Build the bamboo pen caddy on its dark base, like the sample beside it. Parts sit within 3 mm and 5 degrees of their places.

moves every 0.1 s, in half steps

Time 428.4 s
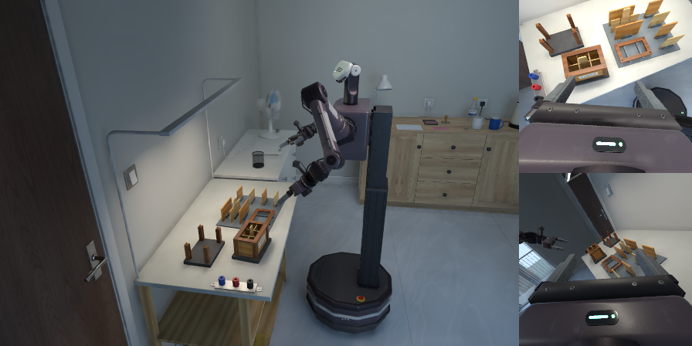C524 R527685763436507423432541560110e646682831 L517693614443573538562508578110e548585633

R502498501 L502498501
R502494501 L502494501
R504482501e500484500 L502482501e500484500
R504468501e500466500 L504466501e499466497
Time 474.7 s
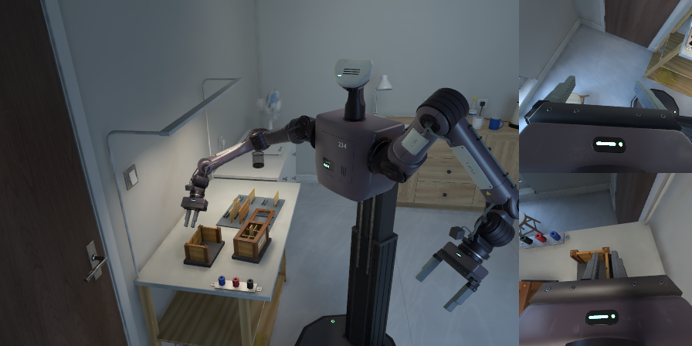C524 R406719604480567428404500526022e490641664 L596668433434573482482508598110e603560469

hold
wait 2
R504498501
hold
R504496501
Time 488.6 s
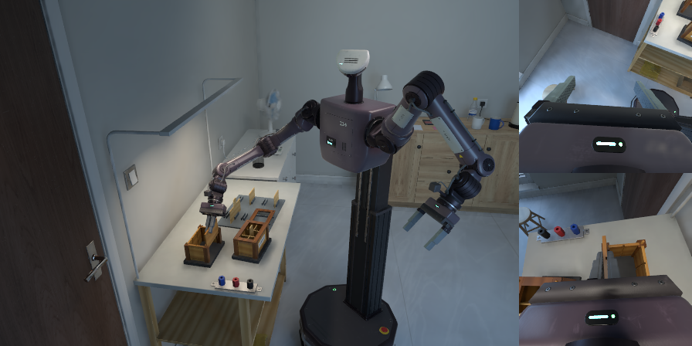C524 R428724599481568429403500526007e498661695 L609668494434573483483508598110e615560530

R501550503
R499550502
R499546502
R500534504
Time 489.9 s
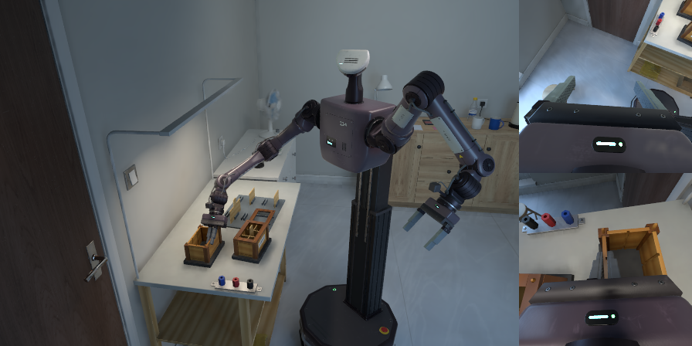C524 R428739599481568429403500526013e498664689 L609668494434573483483508598110e615560530

R501500503
hold
R503488503
R502470501
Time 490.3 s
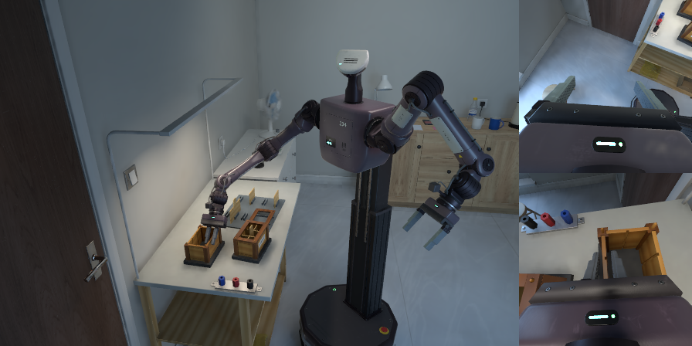C524 R428738599481568429403500526021e498664689 L608668494434573483483508598110e615560530

R503446508e502496522
R506422517
R512420543498502499500
R521438579
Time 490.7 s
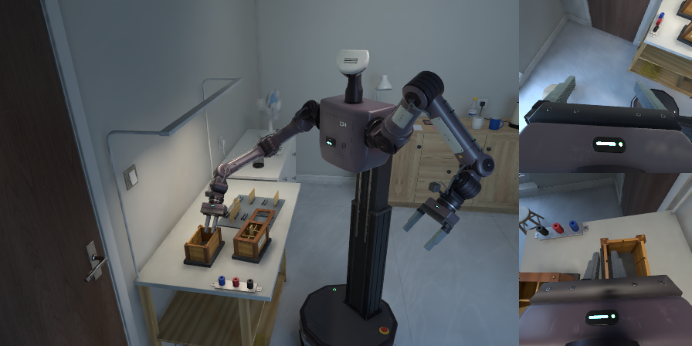C524 R429724603480568429404500527021e499662699 L608668494434573483483508598110e615560530

R530464608500500500510
R531482621
R532494625498500499500
R532500625498502499500e545450585
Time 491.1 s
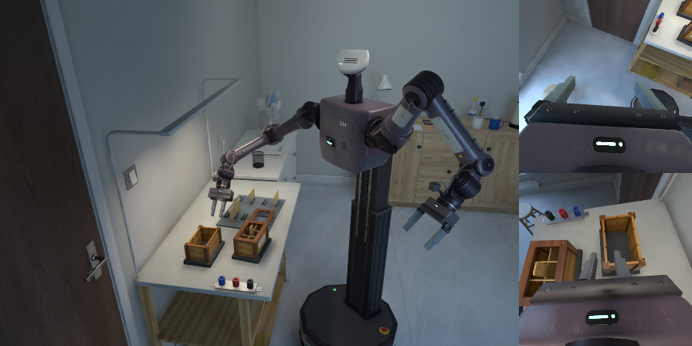C524 R435719628480568429404500527031e507653722 L608668494434573483483508598110e615560530

R532502625
R530500625e531412572
R528498618499502502500e510382557
R527500602e483362528
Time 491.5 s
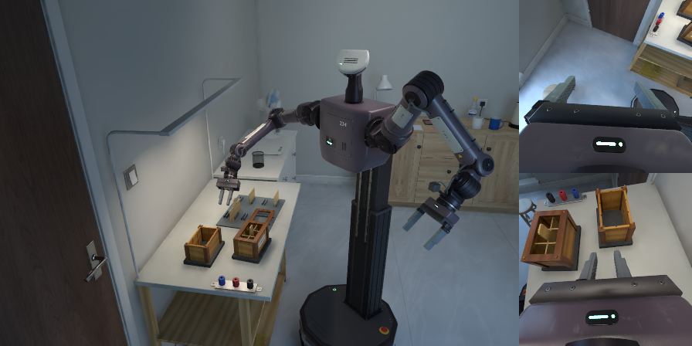C524 R441719652479568429404500529031e514633737 L608668494434573483483508598110e615560530

R529502592e462362494
R529500599
R529496609
R526498602
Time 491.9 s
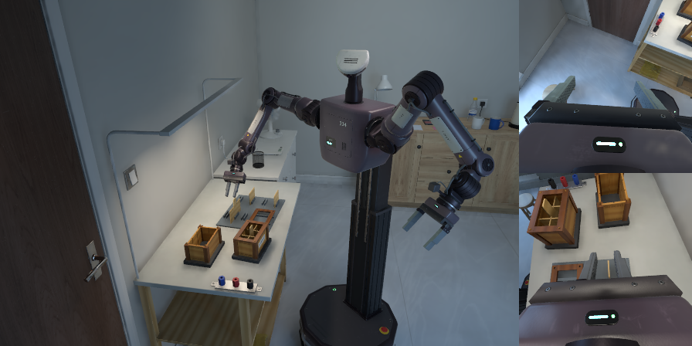C524 R448719676479568430404500529031e506607734 L608668494434573483483508598110e615560530

R521502585497502501500
R516510560
R508514535
R505510515
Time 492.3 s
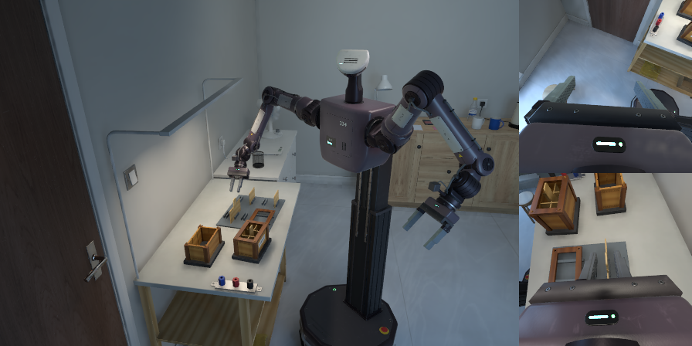C524 R451721690478567429404500529031e507607735 L608668494434573483483508598110e615560530

hold
hold
hold
R502498501
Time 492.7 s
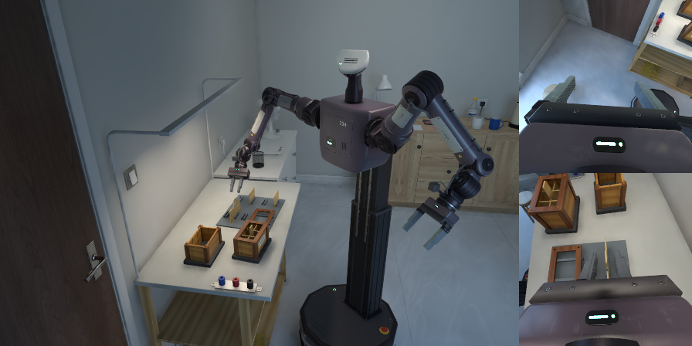C524 R452722691478567429404500530031e507607735 L608668494434573483483508598110e615560530

hold
hold
R501498498
hold
R503498499
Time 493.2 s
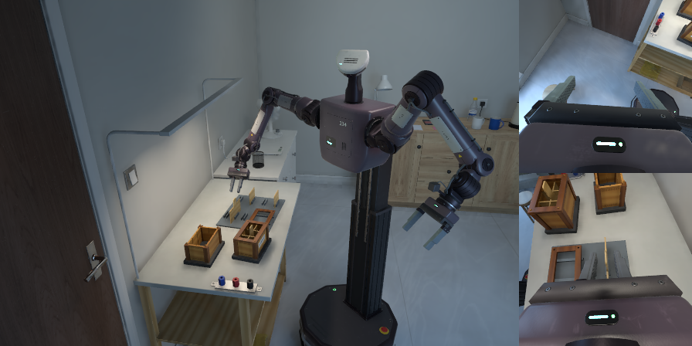C524 R451722690478567429404500530031e507607735 L608668494434573483483508598110e615560530

hold
hold
R501516496
R500534489
R501546485
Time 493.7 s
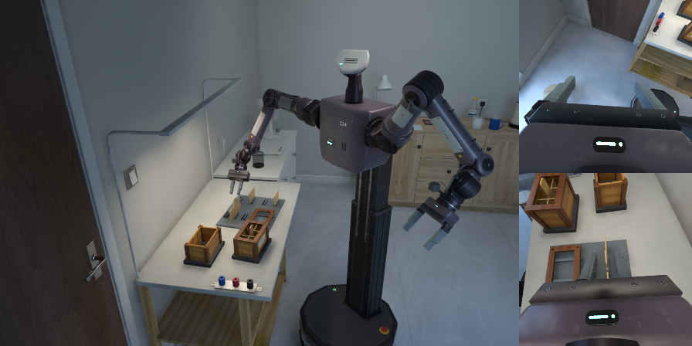C524 R451725689478567429404500529031e508612736 L608668494434573483483508598110e615560530

R499550485
R501546487
R499534491
R500518494
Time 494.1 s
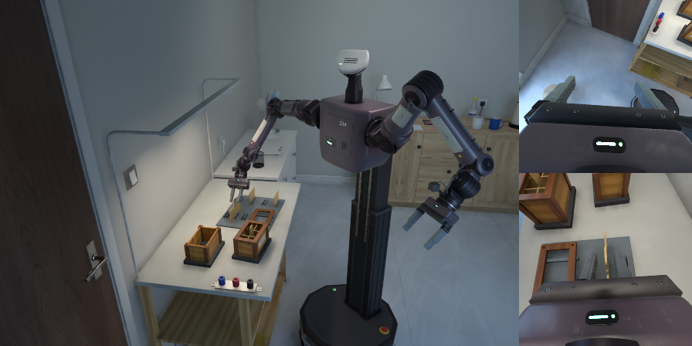C524 R451735686478567429404500530031e513625739 L608668494434573483483508598110e615560530

hold
R502498501
R504498501500500500469
hold
hold
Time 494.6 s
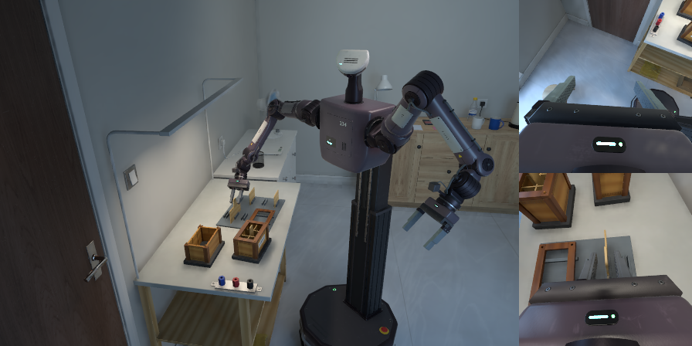C524 R451736686478567429404500529031e513626739 L608668494434573483483508598110e615560530

hold
hold
hold
hold
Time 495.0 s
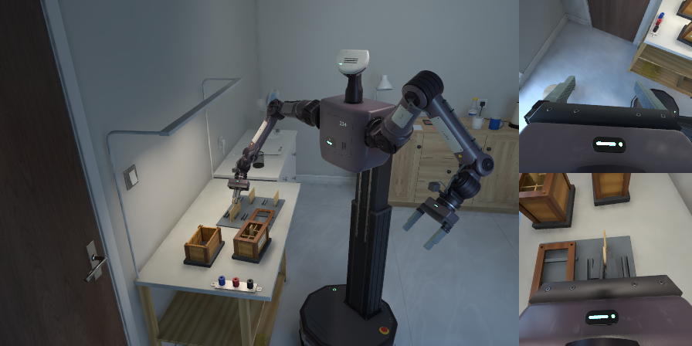C524 R451736686478567429404500530003e513625739 L608668494434573483483508598110e615560530

hold
hold
hold
R504498500
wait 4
Re493496495
hold
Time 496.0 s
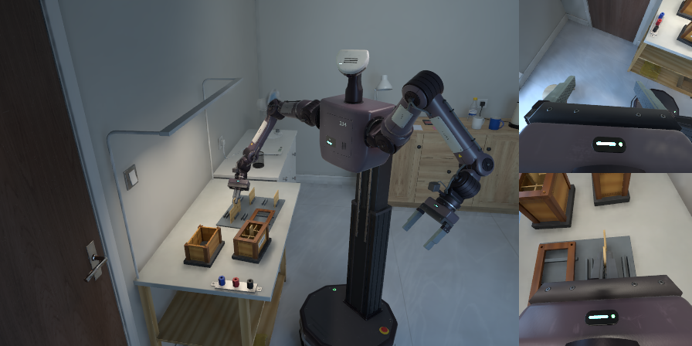C524 R451736686477567429404499530003e513625738 L608668494434573483483508598110e615560530

hold
R504498500
Re494496498
R504486500
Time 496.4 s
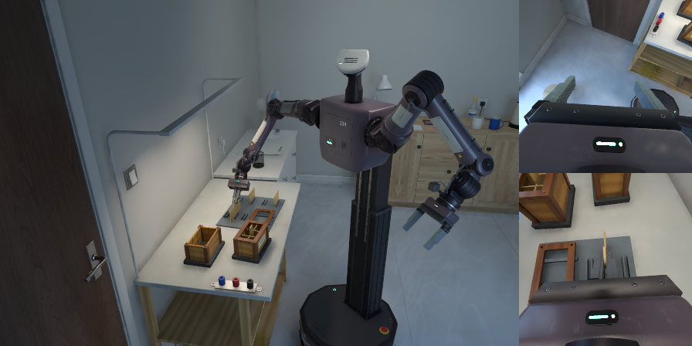C524 R451736686477567429405499530003e512624738 L608668494434573483483508598110e615560530

R504466500
R504438500
R504410500e495414496
R501392498e502402494
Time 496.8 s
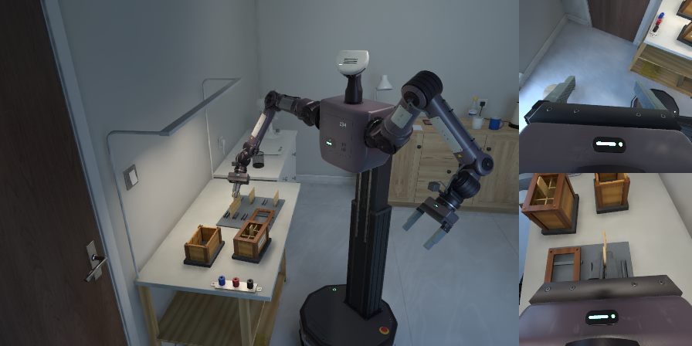C524 R451724686478567429404500530003e510611738 L608668494434573483483508598110e614560530

R498388493499500502500
R491404469500498504500
R478424434502498507500
R470450405501498509500
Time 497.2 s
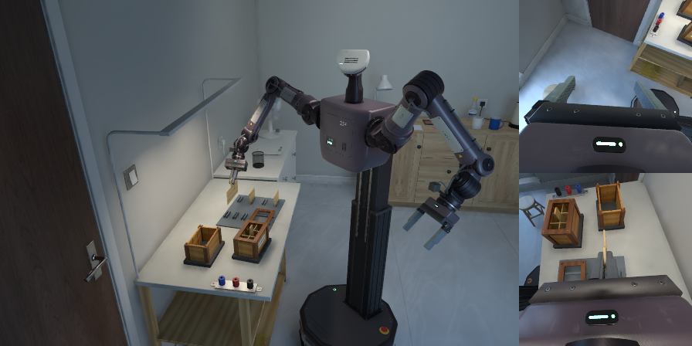C524 R449705681477567430404498529003e512594735 L608668494434573483483508598110e615560530

R465474390502498511500
R461490383504500512500
R460496380503500514500
R463496383501500513500
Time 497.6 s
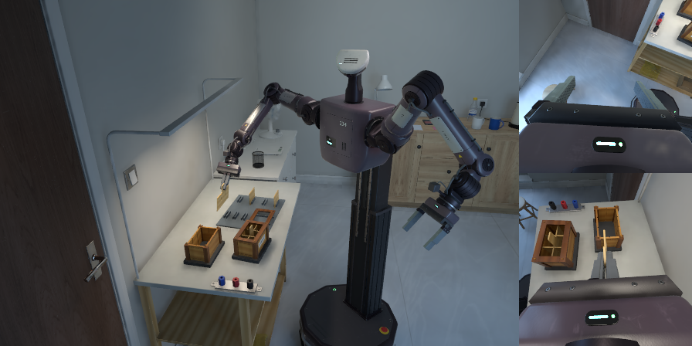C524 R440700653471566431405488528003e509607736 L608668494434573483483508598110e615560530

R463496390501500513500e494674487
R464498392504498512500e485666456
R466502387504498512500
R473514398503498510500
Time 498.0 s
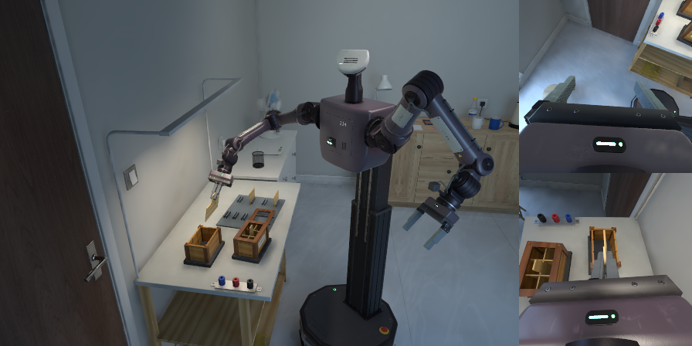C524 R432700631466565432406479527003e506641729 L608668494434573483483508598110e615560530

R480524418502498507500
R489528451500500504500
R498530482500500504500
R502520501
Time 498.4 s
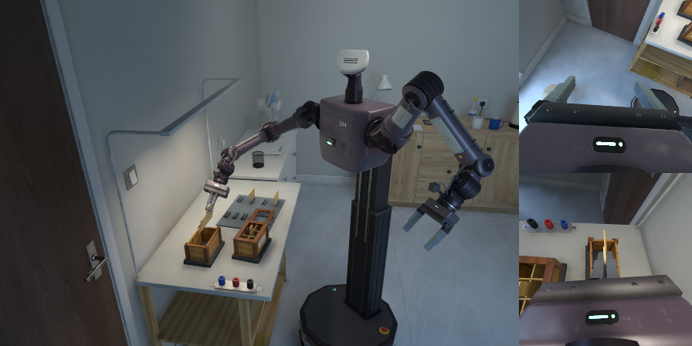C524 R427706616463564432407474526003e503651718 L608668493434573483483508598110e615560530

R502508505
hold
hold
hold
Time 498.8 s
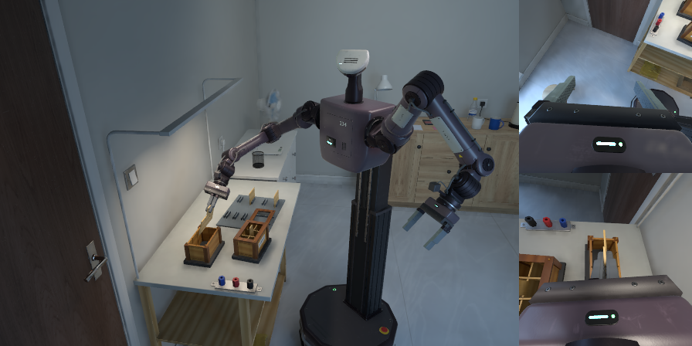C524 R427707616463564432407473526003e503651718 L608668494434573483483508598110e615560530

hold
hold
R500498504
hold
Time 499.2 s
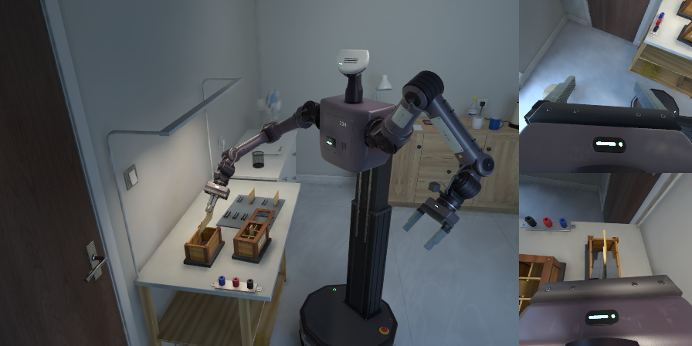C524 R427707616463564432407474526003e503651718 L608668494434573483483508598110e615560530

hold
R500498500
R497500486
R494500470
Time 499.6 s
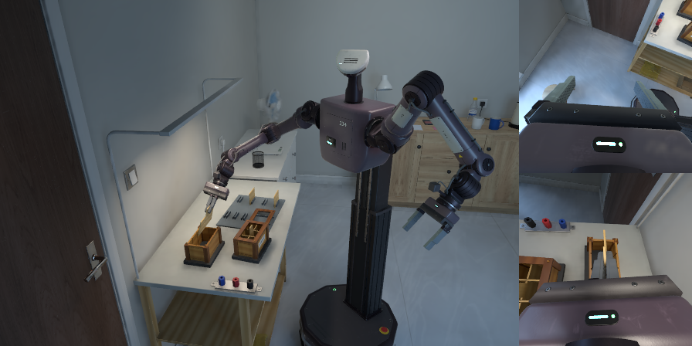C524 R426708614463564432407473526003e503652717 L608668494434573483483508598110e615560530

R492502465
R491504467498502499500
R496508477
R498510489
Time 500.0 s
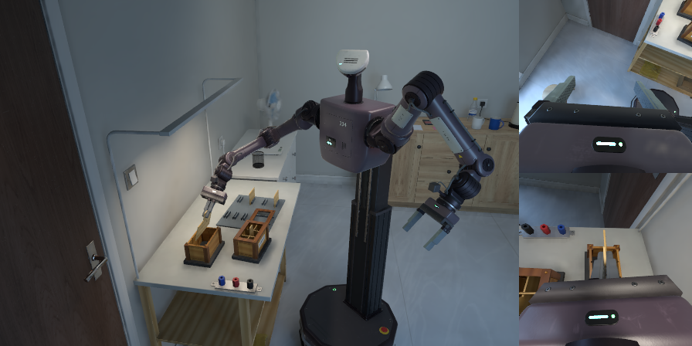C524 R424709607463563432407474527003e500655711 L608668494434573483483508598110e615560530

R501514498
R502518501
R502516501
R502512501
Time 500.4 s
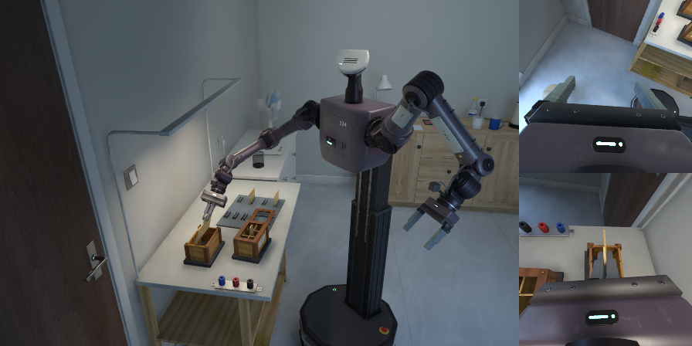C524 R424713607463563432407474527003e501657709 L608668494434573483483508598110e615560530

R501508503
R501506503
R502502505
R502500505
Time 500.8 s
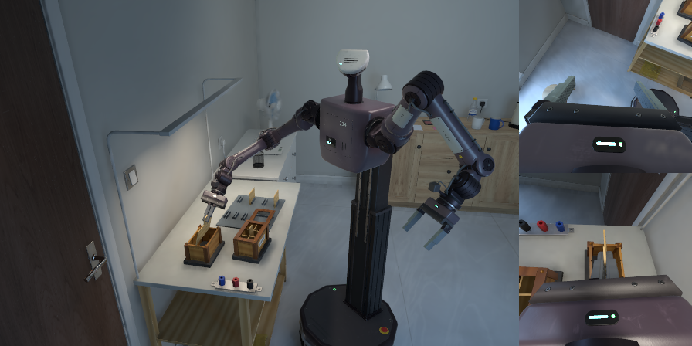C524 R424714607463563432407474527003e501657709 L608668494434573483483508598110e615560530

R500500504499500497500
R499502504498500493500
R492502503497500484500
R487504506497500480500
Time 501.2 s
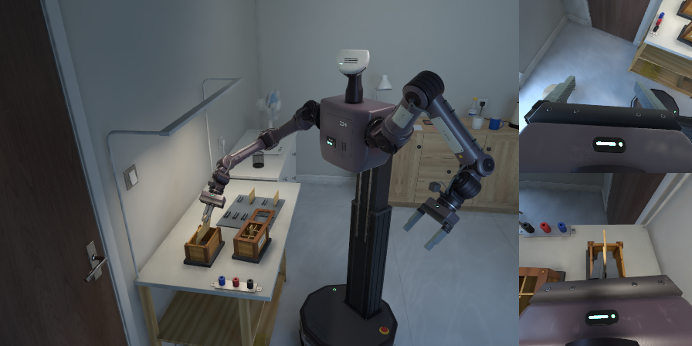C524 R423715608468565431405482527003e500657707 L609668494434573483483508598110e615560530

R485502505496500477500
R485502505496500477500
R488504504497500480500
R490504503497500486500
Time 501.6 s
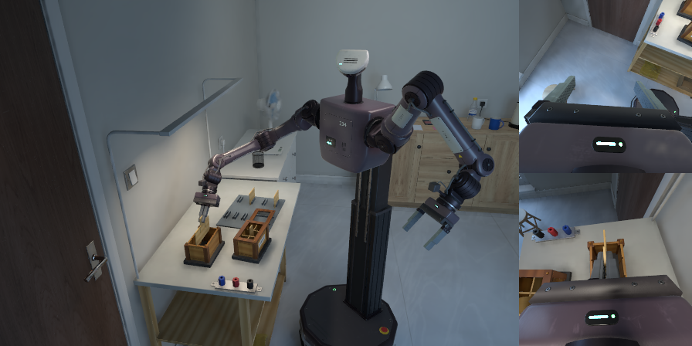C524 R419716608479567429404498527003e495655701 L608668494434573483483508598110e615560530

R497502503498500493500
hold
R501498503
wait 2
R502512501
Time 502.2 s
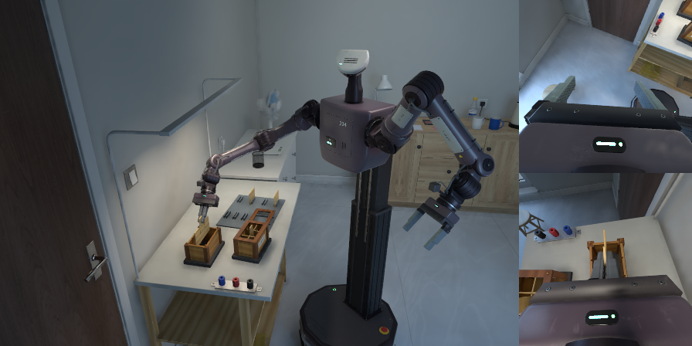C524 R419717608480567429404500527003e494655699 L608668494434573483483508598110e615560530

R502526501
R502540501
R501550503
R501552503
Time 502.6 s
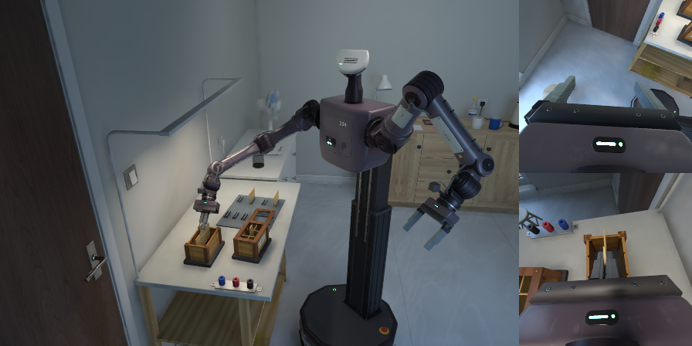C524 R419727608480567428404500527003e494657695 L608668494434573483483508598110e615560530

R502544501
R502534501
R503522503
R503510503
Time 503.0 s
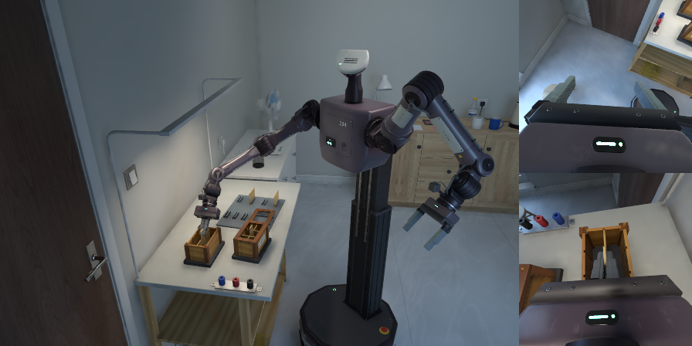C524 R419733608480567428404500527003e495659691 L608668494434573483483508598110e615560530

hold
hold
R502502501
R502506501
R504506501499498502500
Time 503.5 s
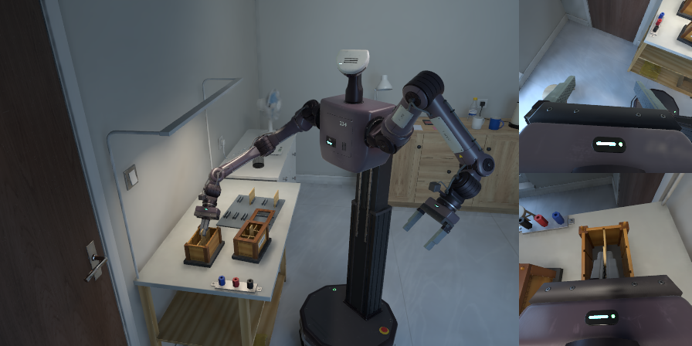C524 R419734608480567429404500527003e494659691 L609668494434573483483508598110e615560530

hold
R501506503500500500500
hold
R501500503
